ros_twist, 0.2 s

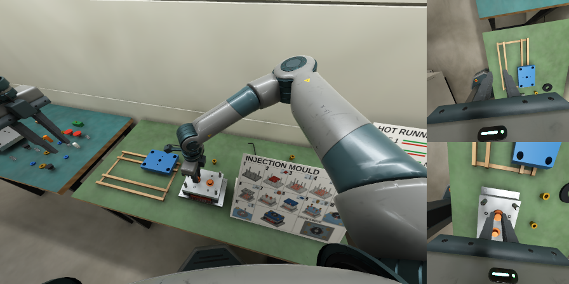R 448 38 961, 0 0 -100, 94 -33 0, 20. L 478 457 1197, 0 0 -100, 94 -33 0, 31. Base. Camera 134 -5 1539, 67 -7 -74, -10 -100 0

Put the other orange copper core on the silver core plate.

right_twist: {linear: {x: 0.000, y: 0.000, z: -0.036}, angular: {x: 0.00, y: 0.00, z: 0.00}}
right_gripper: {position: 0.000}
left_twist: {linear: {x: 0.009, y: -0.014, z: 0.049}, angular: {x: 0.00, y: 0.00, z: 0.00}}
left_gripper: {position: 0.071}
cmd_vel: {linear: {x: 0.000, y: 0.000}, angular: {z: 0.00}}
